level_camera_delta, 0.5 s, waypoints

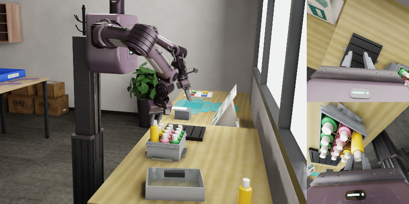R 14 445 1514, -19 87 46, -92 0 -39, 23. L 219 416 1912, 34 94 2, 9 -1 -100, 35. Base. Camera 624, 0 23 97, 100 -2 0

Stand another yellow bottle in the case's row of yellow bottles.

R500558500500500500512 L500500500500500500500 B500500500
